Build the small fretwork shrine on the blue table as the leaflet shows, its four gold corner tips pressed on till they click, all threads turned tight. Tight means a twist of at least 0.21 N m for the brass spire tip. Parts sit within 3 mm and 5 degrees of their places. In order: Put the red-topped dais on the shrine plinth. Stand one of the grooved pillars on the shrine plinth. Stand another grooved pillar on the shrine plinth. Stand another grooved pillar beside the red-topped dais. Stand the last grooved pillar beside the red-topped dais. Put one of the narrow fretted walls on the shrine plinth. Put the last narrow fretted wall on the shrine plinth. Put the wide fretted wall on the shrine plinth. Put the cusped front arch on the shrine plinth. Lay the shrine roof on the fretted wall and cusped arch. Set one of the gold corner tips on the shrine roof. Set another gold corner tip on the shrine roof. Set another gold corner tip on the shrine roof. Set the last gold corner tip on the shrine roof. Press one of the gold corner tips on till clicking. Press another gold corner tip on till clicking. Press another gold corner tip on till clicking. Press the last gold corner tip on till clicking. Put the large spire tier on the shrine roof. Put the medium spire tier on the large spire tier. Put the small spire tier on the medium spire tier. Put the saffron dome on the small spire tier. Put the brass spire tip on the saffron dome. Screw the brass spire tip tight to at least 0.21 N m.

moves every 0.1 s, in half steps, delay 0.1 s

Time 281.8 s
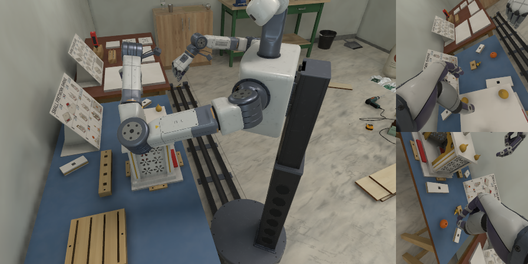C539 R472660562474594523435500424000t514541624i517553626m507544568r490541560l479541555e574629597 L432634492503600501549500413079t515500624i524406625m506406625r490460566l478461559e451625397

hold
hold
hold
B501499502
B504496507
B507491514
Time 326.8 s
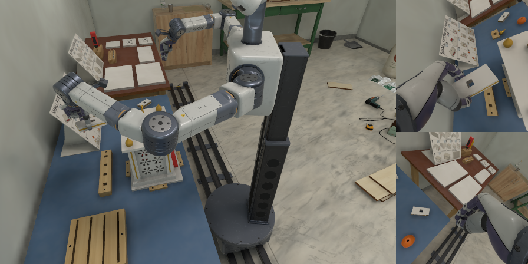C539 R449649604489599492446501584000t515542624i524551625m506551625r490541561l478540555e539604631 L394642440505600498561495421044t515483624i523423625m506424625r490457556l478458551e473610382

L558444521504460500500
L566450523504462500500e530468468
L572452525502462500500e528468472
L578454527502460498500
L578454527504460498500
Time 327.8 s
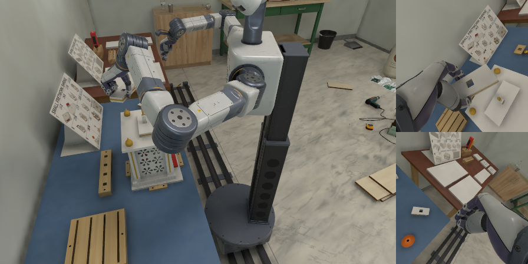C539 R449649604489599492446501584000t515542624i524551625m506551625r490541561l478540555e539604631 L428618453502600507597499478044t515483624i523423625m506424625r490457556l478458551e483597372

L552520519504460500500e490482516
L542542515502460500500
L530558510502462500500
L518564506502468500500
L510556504502478500500
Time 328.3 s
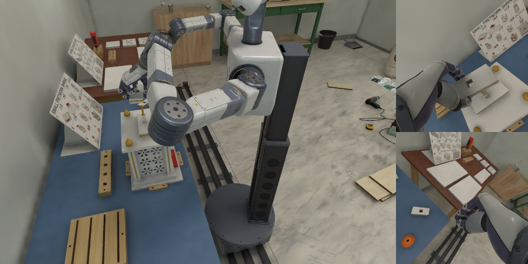C539 R449649604489599492446501584000t515542624i524551625m506551625r490541561l478540555e539604631 L441625457498600509599500512044t515483624i523423625m506424625r490457556l478458551e480595375

L504534502500488500500
hold
hold
hold
L500504500502500502500
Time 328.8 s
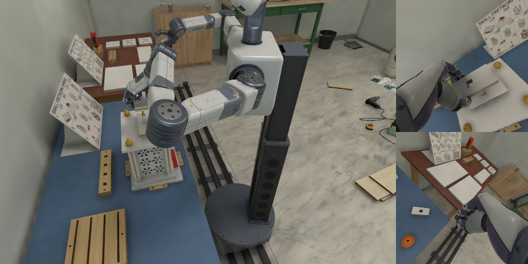C539 R449649604489599492446501584000t515542624i524551625m506551625r490541561l478540555e539604631 L442632458497599510597501523044t515483624i523423625m506424625r490457556l478458551e478598377

L502508502506502504500
hold
L502504500502500502500
L500512500
L500526500
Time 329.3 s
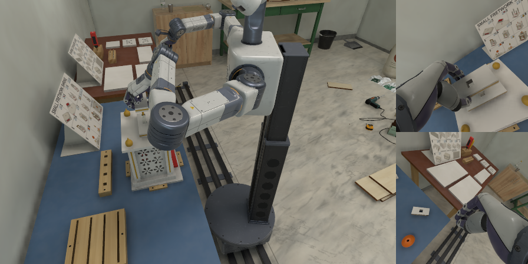C539 R449648604489599492446501584000t515542624i524551625m506551625r490541560l478540555e539604631 L442634458495599512597502522044t515483624i523423625m506424625r490457556l478458551e479599376

L500542500
L500552498
L500552500e502518494
L500544500
L500536500
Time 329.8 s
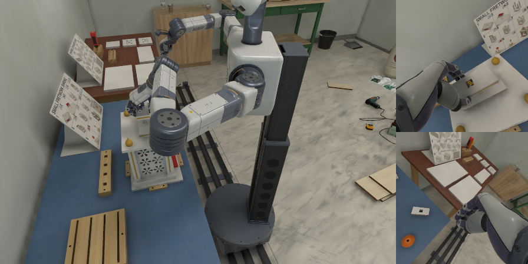C539 R449649604489599492446501584000t515542624i524551625m506551625r490541561l478540555e539604631 L442644458495599512597502523044t515483624i523423625m506424625r490457556l478458551e479604375

L500534500
L500542500
L500548500
L500538500
L500524500
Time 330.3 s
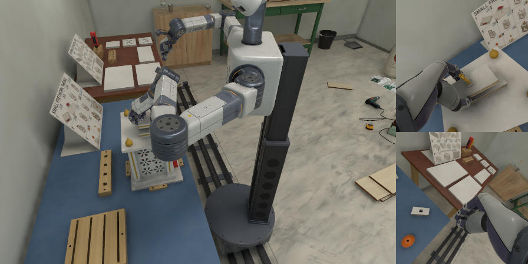C539 R449649604489599492446501584000t515542624i524551625m506551625r490541561l478540555e539604631 L442654458495599512597502523044t515483624i523424625m506424625r490457556l478458551e479608375

hold
hold
hold
hold
R486520500500496500500t500500499i500501500m500501500 Lt500487498i500507499m500506498
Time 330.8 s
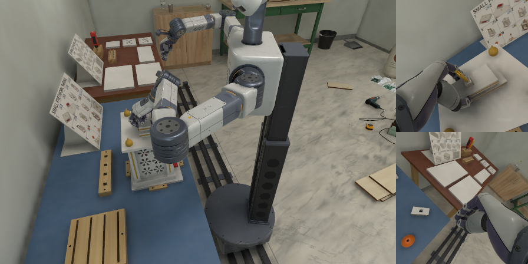C539 R449649604489599492446501584000t515542624i524551625m506551625r490541561l478540555e539604631 L442657458495599512597502523044t515483624i523423626m506424625r490457556l478458551e479610375

R474542498500492500500t500486502i501512502m500515502r500500502l500500502 L500502500t500499500i500500501m500501500
R456568497500486500500t500472501i502528501m501531501r500499505l500500503 Lt500502500i500498500m500498500
R444586495500482500500t500467500i500528500m500532500 L500500500t500504500i500496500m500496500
R438596497500482500500i499518499 L500490498t500510500i500490499m500490500r500501502l500501501
R438598495500482502500i498512499m499509499l500500501e444504487 L500472496t500511500i500490500m500489500r500500504l501502505
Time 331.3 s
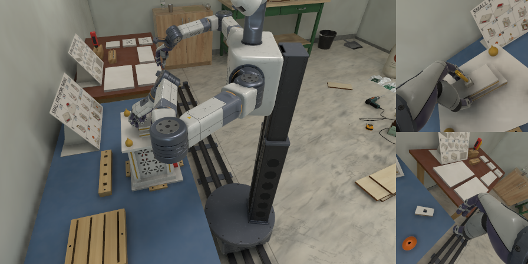C539 R442661604490599491439501579040t515520625i525574627m507577626r490540565l478540558e534605630 L442657458495599512597502523049t515486624i524421626m506421625r490457556l478458551e479610375

R438600495500480502500i499507499r500500501 L498446490500502500500t500507500i500494500m500493500r500501504l500501504
R440596495500480502500 L496434478498508500500t500502500m500498500r500503504l501502504
R440598495500480502500l501499501 L489446444496520498500t500499500r500503504l501501504
R438596495500480502500 L479472412494532498500r500500503l501501504e597492421
R438598495500480502500 L473490388494538498500r500499504l500499503e617500420
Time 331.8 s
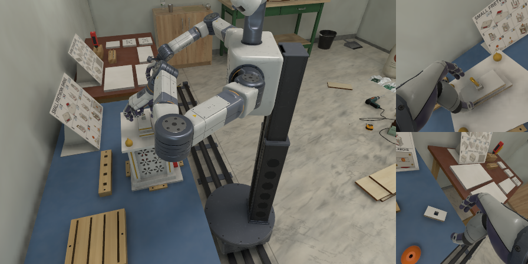C539 R426686603492599490426501568063t515507624i524586625m506586625r490540566l478540559e519609626 L441645453496599511599502516067t515494624i524412626m506412625r490460562l479461556e485605370

R440592493500482502500 L474496384494540498500r500500502l500500502
R450578495500486502500 L473498388492540500500r500500502
R462558499500488502500 L473496390492540502500r500501501
R480532502 L473496390492540502500
L475496390492540502500
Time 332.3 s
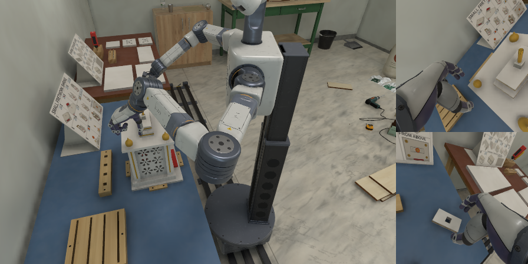C539 R413707601493599488417501556063t515507624i524586625m506586625r491540566l479539559e504617618 L435644425500600505598501482067t515494624i524412626m506412625r490459565l479461559e512607354

L481498410494532502500
L485500434496524502500
L490500464496514502500
hold
hold
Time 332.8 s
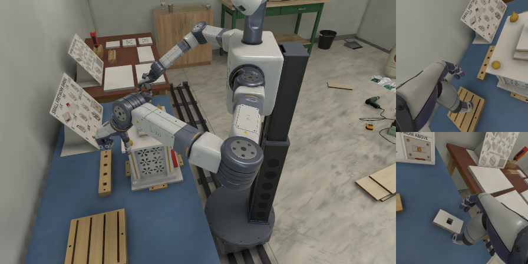C539 R412708601493599488417500556063t515507624i524586625m506586625r491540566l479539559e504618618 L430643404500600501591501459067t515494624i524412626m506412625r490460566l479461560e522607351

hold
hold
hold
R494514494t500502500i500499500
R490530490t500507500i500497500m500497499r500500499
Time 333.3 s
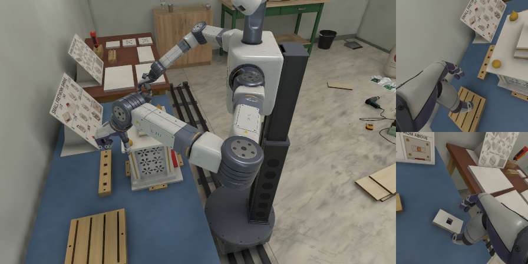C539 R412708601493599488417500556063t515507624i524586625m506586625r491540566l479539559e504618618 L430643404499600500591500458067t515494624i524412626m506412625r490460566l479461560e522607351

R488546486t500503500m500497500r499500500e474522480
R488554484t500507500i500497500m500497500r500500499e472526476
R492548488i500495500m500496500r500501500e478526480
R496536492t500511500i500488500m500488500e488522486
R498518498t500502500i500498500m500498500e492512492
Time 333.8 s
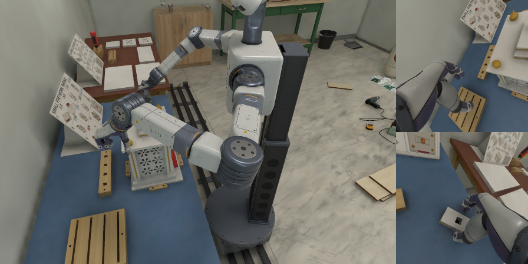C539 R410718598493599488417501556053t515514624i524582625m506582625r490540566l479539559e498623613 L430643404499600500591500458067t515494624i524412626m506412625r490460566l479461560e522607351

R500506500t500510499i500495500m500495499r500500498l500500499
Rt500498500m500498500r500499500l500500501
Rt500507499i500494499m500494499r500500499l500500499
Rt501513498i499491499m500491499r500500497l500500498
Rt501521495i499491498m500491497l501500497
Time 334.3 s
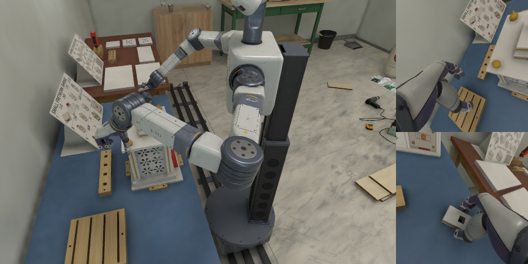C539 R409721598493599488417500556040t515519624i524574625m506574625r490540565l479539559e497624612 L430643404499600500591500458067t515494624i524412626m506412625r490460566l479461560e521607351

hold
Rt501521495i499490498m500490497r500500497l501501497
Ri499489498
Rt502520495r500500497
Rr499500497l500500498
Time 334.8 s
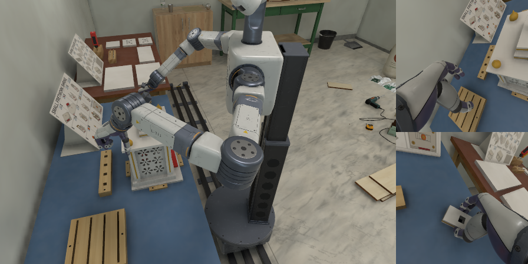C539 R409721598493599488417500556037t515522624i523573625m506574625r491540560l479540555e497624612 L430643404499600500591500458067t515494624i524412626m506412625r490460566l479461560e522607351

hold
hold
R500488500r500501498l500501498
R500472496500498500500
R502446482500496500500
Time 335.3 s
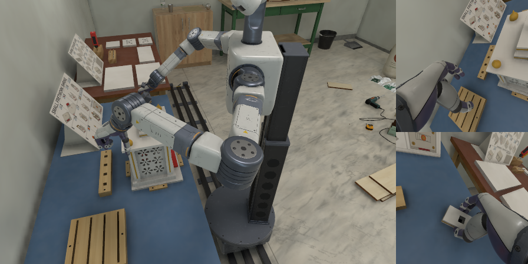C539 R409719598493599488417500556037t515521624i524573625m507573625r490541557l479540552e498624612 L430643404499600500591500458067t515494624i524412626m506412625r490460566l479461560e522607351

R509426462500494500500
R515422436500490500500r500502500l500501499e514462516
R519430418500486500500e508464510
R519438410500484500500e498468502
R519440410500484500500
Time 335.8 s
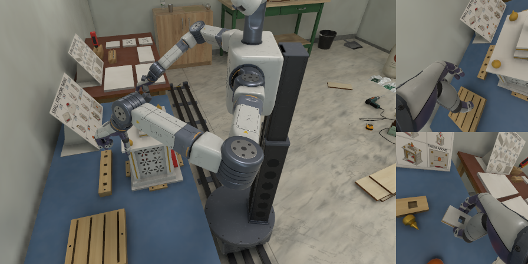C539 R413702584493599488413500549037t515521624i524573625m507573625r490543556l478542551e501616616 L430643404499600500591500458067t515494624i524412626m506412625r490460566l479461560e522608351

R519440408500484498500
R521440408500484498500
R519438408500484500500e482470490
R521438408500484500500
R519438408500484498500
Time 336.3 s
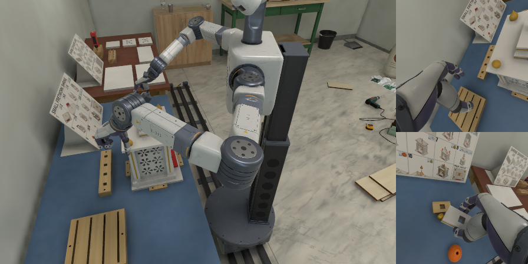C539 R418687561494599487407499536037t515521624i524573625m507573625r490543556l478542551e499610615 L430643404500600500591500458067t515494624i524412626m506412625r490460566l479461560e522607351

R519438408498484498500
R519438408498484500500e472470476
R521440410500484500500e468466470
R519438408500484500500e466466466
R519438408500484498500e466468464
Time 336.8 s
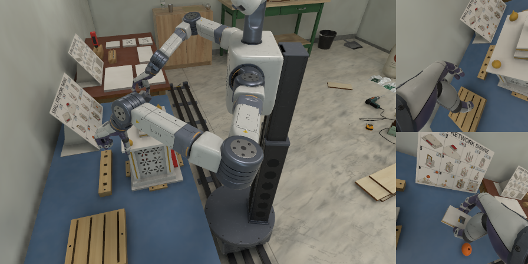C539 R423671538497599487403500523037t515521624i524573625m507573625r490543556l478542551e492602609 L430643404499600500591500458067t515494624i524412626m506412625r490460566l479461560e521607351

R519438408500484498500e465466458
R519438410500486500500e465466454
R519438410500486500500e467464452
R521438408498484500500e469464448
R521438408498484498500e471462446
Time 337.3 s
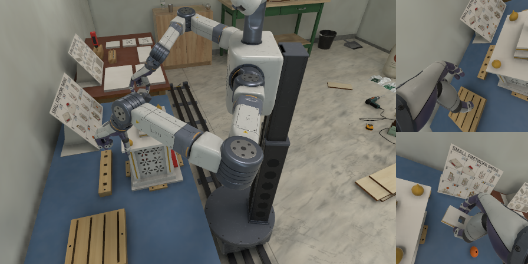C539 R428656515499599486401500510037t515521624i524573625m507573625r490543556l478542551e483594598 L430643404500600500591500458067t515494624i524412626m506412625r490460566l479461560e521607351

R519438408500484498500
R519438408500484500500
R519438408500484500500
R521438408498484500500e481460434
R519436408500484500500e483460432
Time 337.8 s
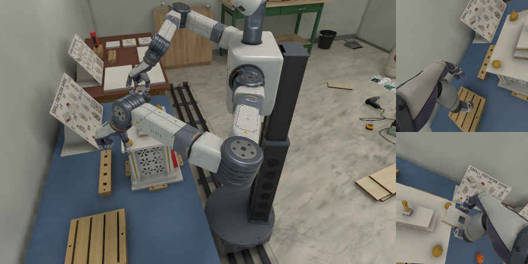C539 R434640492501599486400501496037t515521624i524573625m507573625r490543556l478542551e476585583 L430643404499600500591500458067t515494624i524412626m506412625r490460566l479461560e521608351

R519438408500484500500e485464430
R519444410500484500500
R521462408498484500500
R519488412498482500500
R513520440498486500500
